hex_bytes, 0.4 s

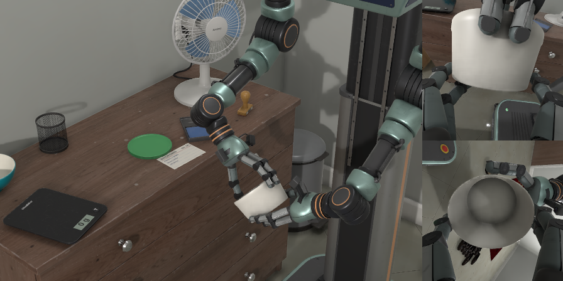R 104 1005 1426, 52 67 -53, 52 -74 -43, 118, tips 0 -72 146, 12 63 147, -12 64 147. L 138 1040 1399, -69 45 57, 60 -9 80, 101, tips 0 69 146, 12 -66 147, -12 -33 147. Camera 1099, 0 52 86, 100 1 0

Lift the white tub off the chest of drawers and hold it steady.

8008008008008008002E18008008008008008008008008007FC7FC801800800800AB58006257FD80095981E8008BF7C1
